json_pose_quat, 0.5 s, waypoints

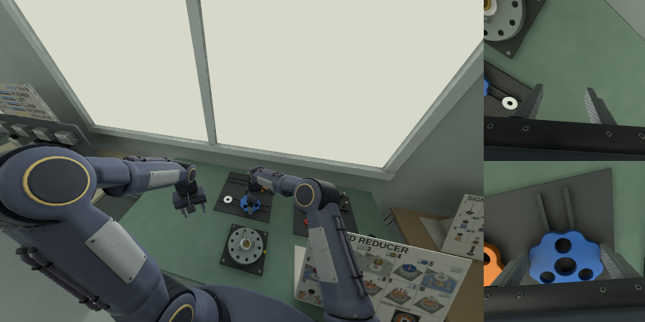R 559 89 27, 0 0 -100, -99 11 0, 101. L 355 297 181, 0 0 -100, -53 85 0, 61. Base. Camera 55 23 762, 73 19 -65, 25 -97 0
{"right": {"position": [0.559, 0.089, 0.027], "rotation": [0.000, 0.667, -0.745, -0.002], "gripper": 0.101}, "left": {"position": [0.355, 0.297, 0.181], "rotation": [0.001, 0.275, -0.961, -0.002], "gripper": 0.061}, "base": [0.000, 0.000, 0.000]}

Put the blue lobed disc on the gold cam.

{"right": {"position": [0.540, 0.086, 0.090], "rotation": [0.001, 0.670, -0.742, -0.001], "gripper": 0.091}, "base": [0.000, 0.000, 0.001]}
